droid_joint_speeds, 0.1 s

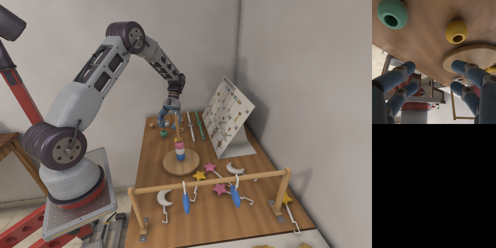R joints -32 51 86 -7 83 82, 714 223 859, -48 -44 -76, 68 -73 0, 52, tips 18 -34 147, 18 34 146, -18 33 147, -18 -34 147. Torso joints 387. Base. Camera 457 -575 1382, 35 77 -53, 89 -45 -8

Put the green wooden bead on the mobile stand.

[-0.38, 0.30, -0.28, -0.07, -0.06, -0.08, 0.59, 0.000, 0.000, 0.000, 0.000, 0.000, 0.000, 0.000, 0.000, 0.000, 0.000, 0.000, 0.000, 0.000, 0.000, 0.000, 0.00]
